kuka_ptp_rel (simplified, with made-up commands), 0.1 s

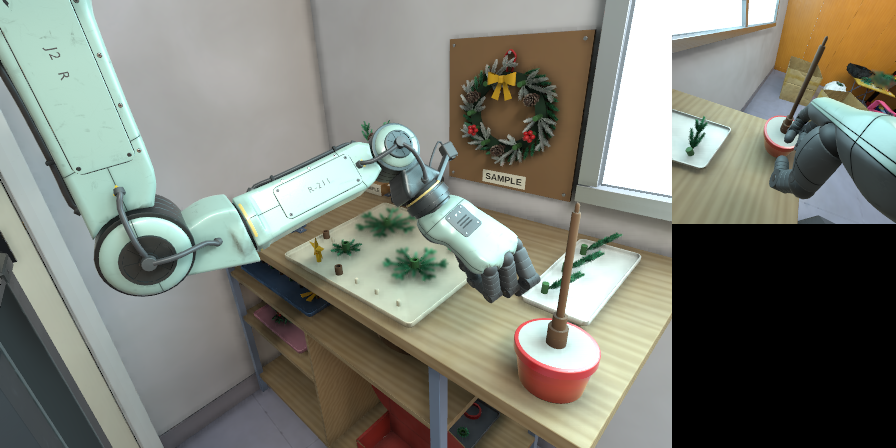R joints 5 -4 105 -35 -79 89, 521 -154 132, 32 0 -95, 3 -100 1, 14, tips 22 33 129, 23 80 131, 8 52 89, -13 48 80. Torso joints 833. Camera 73 -480 521, 44 78 -44, 84 -54 -12

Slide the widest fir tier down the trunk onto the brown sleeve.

PTP_REL {A1 -2.67, A2 -0.02, A3 -0.42, A4 1.00, A5 1.65, A6 -1.51}
GRIP(14.4)
